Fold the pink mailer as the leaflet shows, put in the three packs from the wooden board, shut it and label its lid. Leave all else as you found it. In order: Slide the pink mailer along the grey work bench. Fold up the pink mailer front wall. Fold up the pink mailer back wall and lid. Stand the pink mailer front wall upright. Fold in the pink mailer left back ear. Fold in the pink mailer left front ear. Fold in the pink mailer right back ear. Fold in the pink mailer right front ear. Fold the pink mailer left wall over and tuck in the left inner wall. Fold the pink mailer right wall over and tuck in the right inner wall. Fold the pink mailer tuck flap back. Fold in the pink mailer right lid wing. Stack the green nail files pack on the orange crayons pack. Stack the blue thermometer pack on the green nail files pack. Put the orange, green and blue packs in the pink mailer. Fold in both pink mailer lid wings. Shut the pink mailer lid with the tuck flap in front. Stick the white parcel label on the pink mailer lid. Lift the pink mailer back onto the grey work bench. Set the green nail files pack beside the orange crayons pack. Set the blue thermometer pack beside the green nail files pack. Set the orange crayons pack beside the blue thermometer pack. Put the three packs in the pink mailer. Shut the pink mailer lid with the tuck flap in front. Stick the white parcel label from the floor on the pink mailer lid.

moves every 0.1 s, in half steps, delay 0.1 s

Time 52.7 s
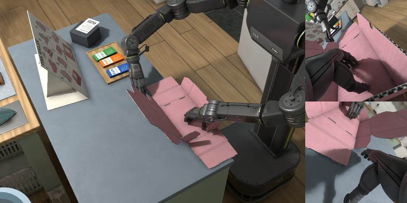C548 R471804546501600500525500403081t512469589i518610590m503610591r489611588l474606569e519743611 L532804489499600500563500422055t513494605i517425605m504428605r490426602l477425591e605727440

R566484481501492502500e504486539 Li500502500m499496501
R576478496i502503499e511480560
R584476500500500500500i503505497 Li500501500m499492502
R588480489502508499500i504507496 Lt498499500
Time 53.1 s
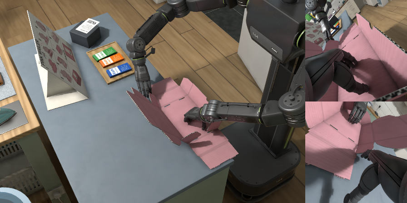C548 R481801543500600499527499404081t512469589i516607592m503611591r489611588l474606569e520740620 L532804489499600500563500422056t513497604i517426605m503431605r490426602l477425591e605727440

R584480484502520499500i503504497 Li501501500m499491502
R579486478500528500500 Lt498499500m499491502
R578492470499534498500
R575498460499538498500i502501499 Li500501500m500491501
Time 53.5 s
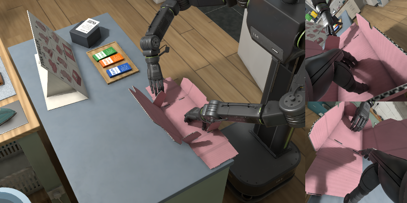C548 R493799541499600501518501402081t512469589i518611589m503611591r489611588l474606569e522738626 L532804488499600500563500423055t513495604i518427605m503429605r490426602l477425591e605727440

R570504454499540498500
R563510446497536499500i501500500 Lt498499500m500490502
R555514438497530499500
R541518435497522499500i500499500e488520453 Lm500490502
